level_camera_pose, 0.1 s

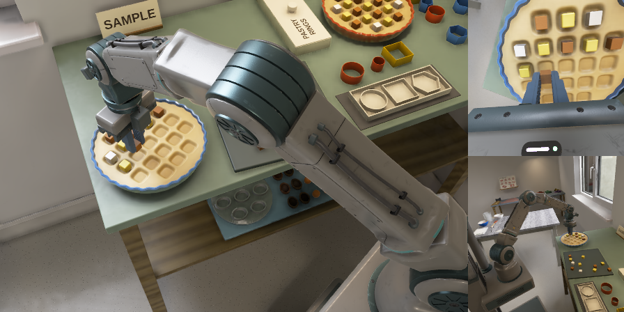R -196 759 580, -1 100 0, 56 1 83, 16. Camera 829, 0 81 58, 100 -1 0
R451690395499600500556501583016

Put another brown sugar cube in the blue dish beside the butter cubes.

R451691395499600500556501583014
